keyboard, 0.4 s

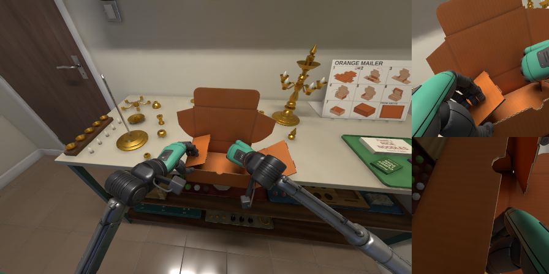R 132 428 367, 42 68 60, -82 0 58, 0, tips 13 40 123, 17 53 124, 1 51 124, -13 51 121, -28 50 109. L -48 374 303, 42 84 34, -16 44 -88, 37, tips 15 -23 124, 21 -73 125, 4 -75 125, -13 -74 122, -27 -77 110. Base. Head 7 33. Camera 1288, -1 66 75, 100 2 0

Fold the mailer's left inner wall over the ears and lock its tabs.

L> d6 f4 w1 k4 q1 j11 x2 thumb 0 -4 0 index 0 10 0 middle 0 10 0 ring 0 17 -1 little 0 17 0
